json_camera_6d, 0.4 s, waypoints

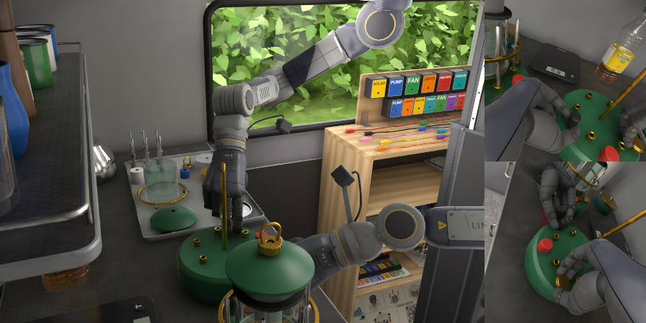R -15 117 822, 0 92 40, -11 40 -91, 18, tips 14 31 124, 24 64 125, 6 65 125, -10 40 64, -21 39 58. L 23 170 711, -59 27 76, 71 -27 65, 9, tips 19 -29 124, 17 -61 124, 6 -44 73, -10 -40 64, -21 -39 58. Base. Camera 503, 0 -92 -40
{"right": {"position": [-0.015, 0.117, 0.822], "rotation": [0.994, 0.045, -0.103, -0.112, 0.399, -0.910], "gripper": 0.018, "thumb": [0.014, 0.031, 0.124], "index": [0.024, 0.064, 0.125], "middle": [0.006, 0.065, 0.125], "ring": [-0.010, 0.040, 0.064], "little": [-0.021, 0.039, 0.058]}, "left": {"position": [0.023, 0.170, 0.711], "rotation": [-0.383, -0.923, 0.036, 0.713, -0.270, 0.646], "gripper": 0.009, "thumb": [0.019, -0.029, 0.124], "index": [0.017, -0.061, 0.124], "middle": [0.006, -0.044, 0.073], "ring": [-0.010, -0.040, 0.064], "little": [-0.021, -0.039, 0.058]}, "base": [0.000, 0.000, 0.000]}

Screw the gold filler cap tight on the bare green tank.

{"right": {"position": [-0.015, 0.119, 0.822], "rotation": [0.706, 0.286, -0.648, -0.708, 0.290, -0.644], "gripper": 0.001, "thumb": [0.017, 0.047, 0.119], "index": [0.023, 0.056, 0.123], "middle": [0.006, 0.058, 0.122], "ring": [-0.010, 0.040, 0.060], "little": [-0.020, 0.040, 0.054]}, "left": {"position": [0.023, 0.182, 0.717], "rotation": [-0.406, -0.913, 0.048, 0.712, -0.283, 0.643], "gripper": 0.010, "thumb": [0.015, -0.029, 0.124], "index": [0.015, -0.065, 0.125], "middle": [0.006, -0.044, 0.073], "ring": [-0.010, -0.041, 0.064], "little": [-0.021, -0.039, 0.057]}, "base": [0.000, 0.000, 0.000]}
